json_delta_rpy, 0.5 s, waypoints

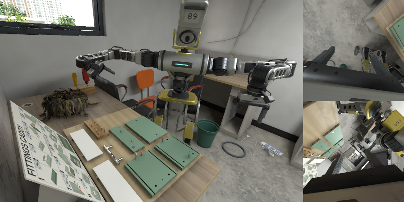R 198 -426 249, 4 94 -34, -81 23 54, 70. L 330 330 190, 0 0 -100, 0 -100 0, 110. Base. Camera 1017 34 533, -88 -20 -43, -24 97 6

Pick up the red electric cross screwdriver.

{"right": {"position": {"x": -61.5, "y": -95.4, "z": 10.2}, "rotation": {"roll": -13.4, "pitch": 11.0, "yaw": -29.8}}, "left": {"position": {"x": 0.0, "y": 0.0, "z": 0.2}}}
